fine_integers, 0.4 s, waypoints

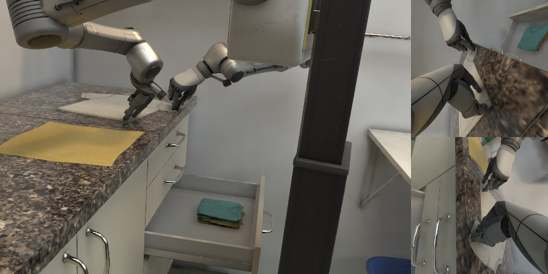R 412 -290 430, 44 -24 -87, 53 85 4, 0, tips 17 41 136, 20 55 136, 7 49 67, -11 46 60. L 467 -85 429, 54 1 -84, -2 100 0, 17, tips 15 -27 134, 17 -74 135, 7 -47 80, -11 -43 72. Base. Camera -152 1000 742, 31 -91 -28, -93 -35 8
41224,-28968,43042,7366,25218,-1466,0,1687,4125,13564,2024,5534,13583,677,4879,6748,-1074,4623,6016,46653,-8485,42924,-288,25741,44,1703,1466,-2698,13442,1653,-7369,13525,657,-4673,7996,-1087,-4338,7156,0,0,0

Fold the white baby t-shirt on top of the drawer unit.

41246,-28928,42770,7387,25181,-1553,36,1957,6337,12761,2116,3587,12728,680,4805,6760,-1072,4627,6008,46702,-8433,42429,-297,25739,68,1611,1466,-2784,13417,1577,-7448,13541,648,-4667,7999,-1092,-4336,7030,23,4,0
